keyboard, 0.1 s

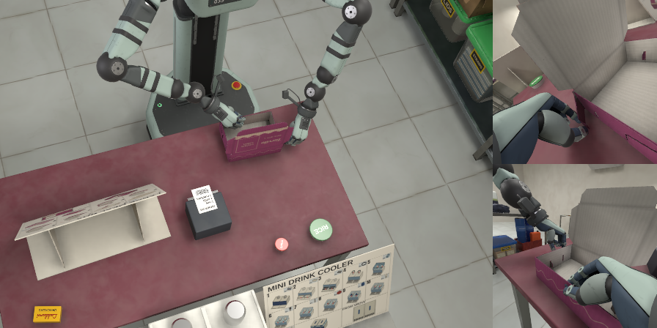R 180 1828 1062, 61 74 30, 53 -9 -84, 0, tips 13 35 104, 17 44 105, 3 42 105, -10 38 102. L 341 1851 1002, -34 94 0, -2 0 100, 2, tips 12 -29 104, 13 -50 106, 5 -37 63, -8 -34 56. Base. Camera 1876, 10 90 44, 99 -11 0

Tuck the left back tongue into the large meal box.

L> a1 q4
